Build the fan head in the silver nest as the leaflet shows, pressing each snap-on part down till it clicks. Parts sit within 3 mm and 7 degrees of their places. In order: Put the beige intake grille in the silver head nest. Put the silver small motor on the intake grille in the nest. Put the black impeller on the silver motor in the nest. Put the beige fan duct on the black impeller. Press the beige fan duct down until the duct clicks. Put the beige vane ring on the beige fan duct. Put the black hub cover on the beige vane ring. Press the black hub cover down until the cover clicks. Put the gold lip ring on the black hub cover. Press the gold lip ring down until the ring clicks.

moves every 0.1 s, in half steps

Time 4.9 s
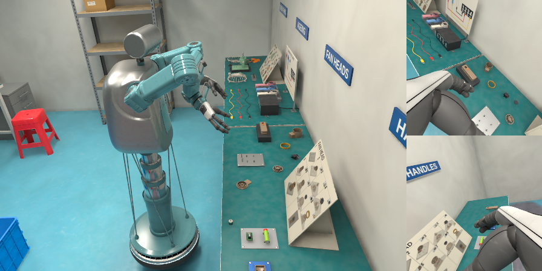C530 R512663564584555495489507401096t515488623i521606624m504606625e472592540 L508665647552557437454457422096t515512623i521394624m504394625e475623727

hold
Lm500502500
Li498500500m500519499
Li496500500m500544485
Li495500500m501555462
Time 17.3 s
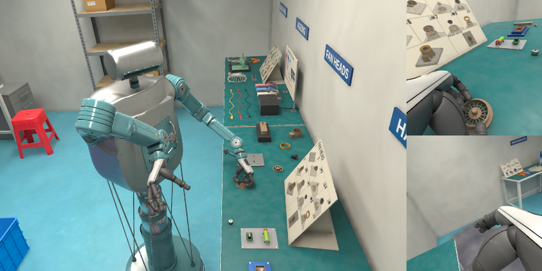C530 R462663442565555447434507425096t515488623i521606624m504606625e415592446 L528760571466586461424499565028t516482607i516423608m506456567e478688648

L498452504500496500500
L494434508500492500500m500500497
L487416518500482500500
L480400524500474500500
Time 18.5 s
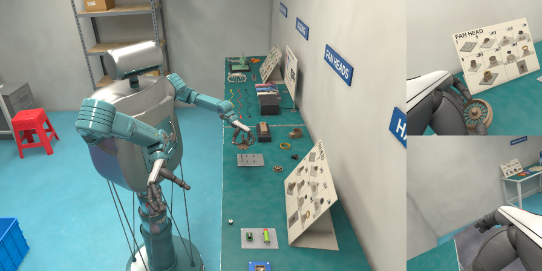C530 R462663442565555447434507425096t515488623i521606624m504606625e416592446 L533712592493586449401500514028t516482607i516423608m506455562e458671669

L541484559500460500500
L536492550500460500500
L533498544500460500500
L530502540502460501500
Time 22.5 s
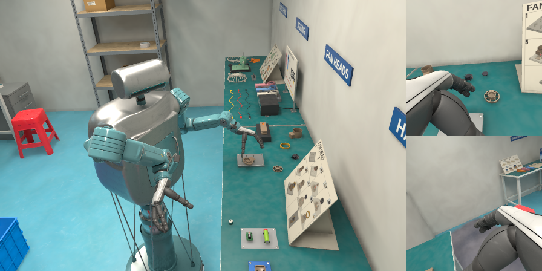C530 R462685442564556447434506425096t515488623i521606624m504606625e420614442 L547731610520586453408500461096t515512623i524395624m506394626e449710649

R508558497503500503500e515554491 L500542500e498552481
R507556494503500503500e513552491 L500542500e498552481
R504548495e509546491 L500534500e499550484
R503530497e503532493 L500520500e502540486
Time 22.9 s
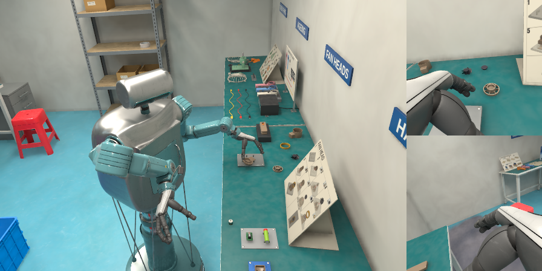C530 R464695441563558448434506425096t515488623i521606624m504606625e423624440 L547739610520586453408500461096t515512623i524395624m506394626e448720645

Le501522489
L499500502
hold
hold
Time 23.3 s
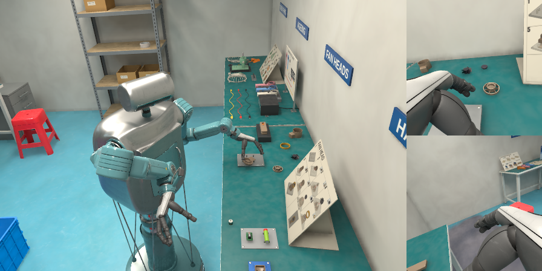C530 R464698441563558449434506425096t515488623i521606624m504606625e423626440 L547740610520586453408500461096t515512623i524395624m506394626e448723644

hold
L502502501502506501500t500491502i500504501m500504500
L502502501503514499500t500485502i500510501m500510500
L504502502504524500500t500486501i500512501m500511500
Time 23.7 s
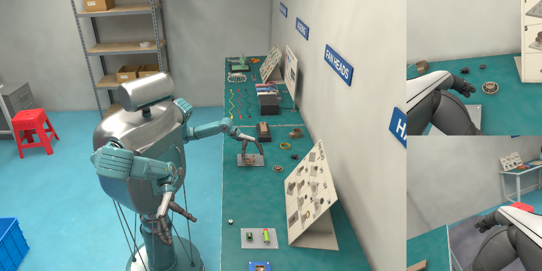C530 R464698441563558449434506425096t515488623i521606624m504606625e423626440 L547741610518586453406500465091t515505625i524400626m506398626e449722646

L505502503506530501500t500496500i500510500m500511500
L509502504508536502500t500498500i500503500m500504500
L509502504509538500500t500499500i500502500m500504500
L506502505509538500500t500496500i500499500m500500499
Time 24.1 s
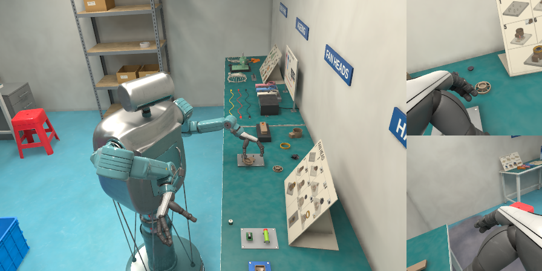C530 R464698441563558449434506425096t515488623i521606624m504606625e423626440 L548741611506589455401501489075t515498625i524408626m506407626e454715654

L505504503507538499500t500500499i500501500m500502500
L507504503506538501500t500499500
L507504503508538502500t500494500i500504500m500505500
L507502503509540500500t500498500i500499500m500501500
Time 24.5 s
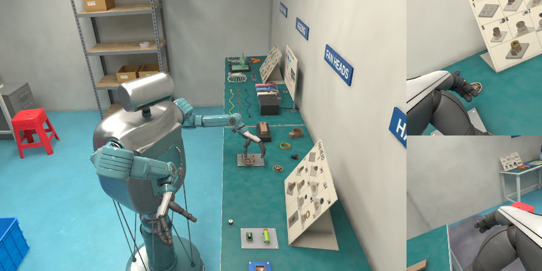C530 R464698441563558449434506425096t515488623i521606624m504606625e423626440 L549742612494591460401501517071t515495625i524410626m506410625e461708661

L505504503509540500500t500501500i500500499
L505504503509538500500i500499500
L507504503508538502500
L508502502508538502500
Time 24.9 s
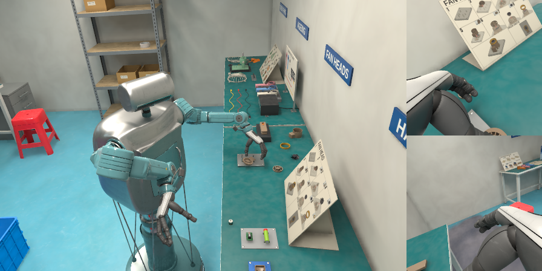C530 R464698441563558449434506425096t515488623i521606624m504606625e423626440 L550743613483594469410499545071t515496625i524409626m506410625e470702663

L506502501509538500500
L505502503509538500500
L505502503509540500500
L506504501509540500500
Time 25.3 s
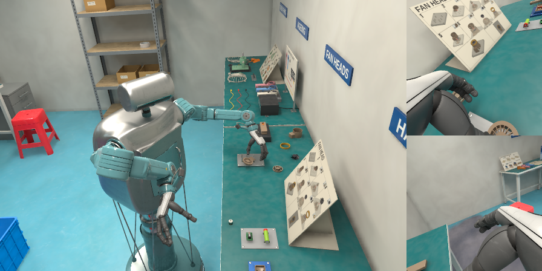C530 R464698441563558449434506425096t515488623i521606624m504606625e423626440 L551743613477595479424496565071t515496625i524409626m506410625e479698664

L506504501508538502500
L505504503508538502500
L505502503507538499500
L504504500507536499500
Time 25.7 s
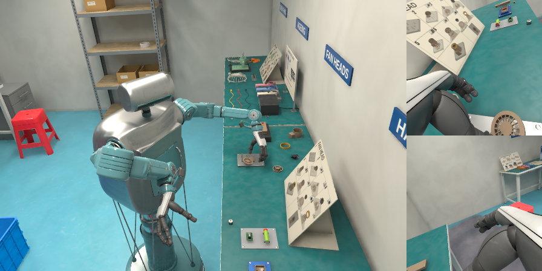C530 R464698441563558449434506425096t515488623i521606624m504606625e423626440 L552744614472596494449490585071t515496625i524409626m506410625e489693662

L504504500506532501500
L504502502506526501500
L501500503504516500500
L499500502503508499500
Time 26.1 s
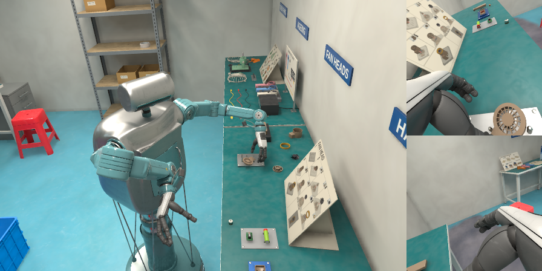C530 R464698441563558449434506425096t515488623i521606624m504606625e423626440 L553745615472596504466487593071t515496625i524409626m506410625e495690660

L500500500
hold
hold
L484506501499500502500i500501500m500501500
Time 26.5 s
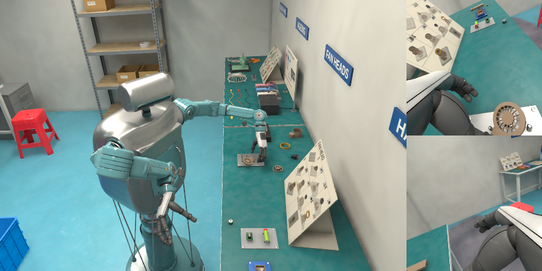C530 R464698441563558449434506425096t515488623i521606624m504606625e423626440 L553745615472596504467486593071t515496625i524409626m506410625e495690660

L467514505t500497500m500502500
L457520507499500502500t500499500m500501500
L457522507t500497500m500502500
L469522505499500502500t500501500m500499500
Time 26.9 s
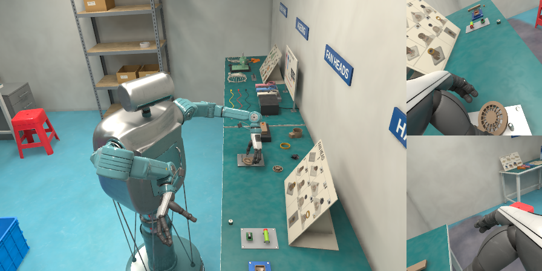C530 R464698441563558449434506425096t515488623i521606624m504606625e423626440 L545749616472596504467487594069t515495625i524410626m506411625e488693663

L481520502
R500500500 L490520502
L493520501
L496512500
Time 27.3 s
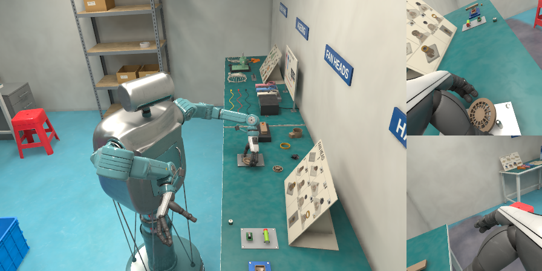C530 R464698441563558449434506425096t515488623i521606624m504606625e423626440 L542753616471596504467486594070t515495625i524410626m506411625e485695663

hold
hold
hold
Lt500496500i500503500m500505500
hold
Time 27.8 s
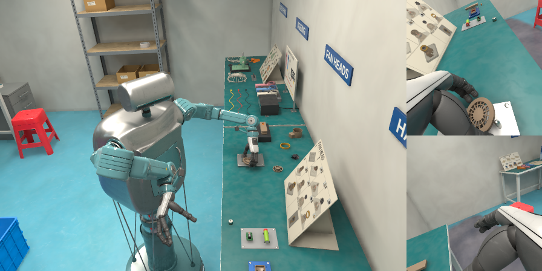C530 R464698441563558449434506425096t515488623i521606624m504606625e423626440 L542753616471596504467487594067t515494625i524412626m506413625e485695663

Lt500496500i500503500m500505500
Lt500496500i500504500m500505500
Lm500505500
Lt500496500i500504500m500505500
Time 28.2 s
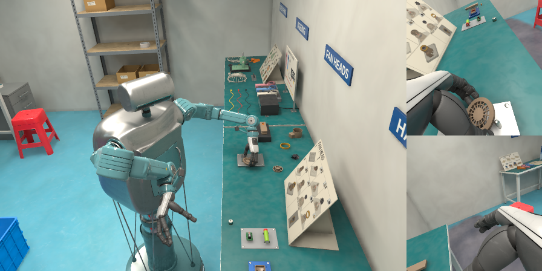C530 R464698441563558449434506425096t515488623i521606624m504606625e423626440 L542753616471596504467487594058t515490625i524416626m506418625e485695663

Lt500501500i500504500m501500500
Li500504500
Li500504500
Li500505500
Lt500496500i500501500m499502500
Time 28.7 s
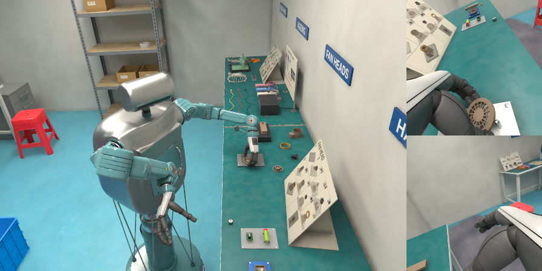C530 R464698441563558449434506425096t515488623i521606624m504606625e423626440 L542753616471596504467487594058t515492625i524420626m507418626e485695663

Lt500489499i500503499m499505499
Lt501483498i499505499m499508498
Li499507499
Lt501484498i499510499m500509498
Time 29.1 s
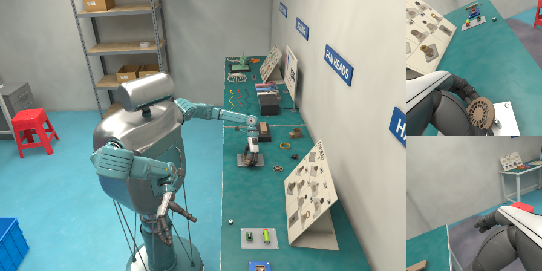C530 R464698441563558449434506425096t515488623i521606624m504606625e423626440 L542753616471596504467487594054t515488624i524420625m506420625e485695663

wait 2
Rm500499500
Ri498500500m500485500
Ri496500500m500453485
Ri495500500m501445465
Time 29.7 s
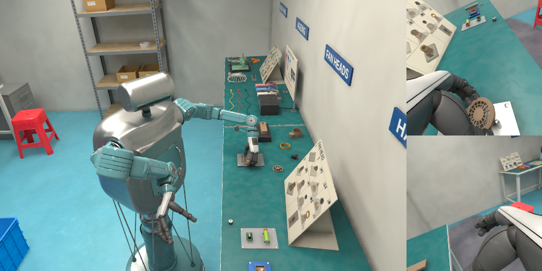C530 R464698441563558449434506425096t515488623i520606624m504596625e423626440 L542753616471596504467487594053t515489624i524421625m506420625e485695663

Rm502458453
Ri498500500m502482464
hold
hold
